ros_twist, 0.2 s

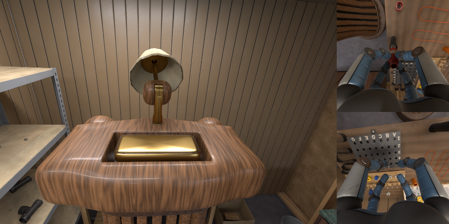R 500 -341 214, 0 0 -100, 77 64 0, 46, tips 0 -33 179, 32 0 179, 0 32 179, -32 0 179. L 400 -134 216, -1 0 -100, 71 71 -1, 21, tips 0 22 175, 20 0 173, -2 -19 173, -21 0 175. Base. Camera -524 14 1127, 92 -10 -39, -8 -100 5

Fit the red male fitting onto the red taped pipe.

right_twist: {linear: {x: 0.000, y: 0.000, z: 0.000}, angular: {x: 0.00, y: 0.00, z: 0.00}}
right_gripper: {position: 0.046}
right_thumb: {thumb_x: 0.000, thumb_y: 0.000, thumb_z: 0.000}
right_index: {index_x: 0.000, index_y: 0.000, index_z: 0.000}
right_middle: {middle_x: 0.000, middle_y: 0.000, middle_z: 0.000}
right_ring: {ring_x: 0.000, ring_y: 0.000, ring_z: 0.000}
left_twist: {linear: {x: -0.003, y: -0.002, z: -0.027}, angular: {x: 0.00, y: 0.00, z: 0.00}}
left_gripper: {position: 0.006}
left_thumb: {thumb_x: 0.000, thumb_y: 0.000, thumb_z: 0.000}
left_index: {index_x: 0.000, index_y: 0.000, index_z: 0.000}
left_middle: {middle_x: 0.000, middle_y: 0.000, middle_z: 0.000}
left_ring: {ring_x: -0.001, ring_y: -0.004, ring_z: 0.006}
cmd_vel: {linear: {x: 0.000, y: 0.000}, angular: {z: 0.00}}
